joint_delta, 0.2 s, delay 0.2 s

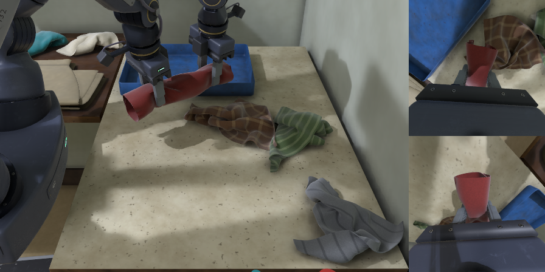R joints -46 48 0 98 -16 38 27, 378 138 116, 8 19 -98, -52 85 12, 43. L joints -9 40 -5 88 -28 61 -125, 515 213 118, -4 14 -99, 55 -82 -14, 39. Torso joints 489. Base. Camera 398 -712 611, 9 80 -59, 99 -11 0

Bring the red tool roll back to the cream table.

R567447521566473488389494 L469497495524529494602495 B500500500
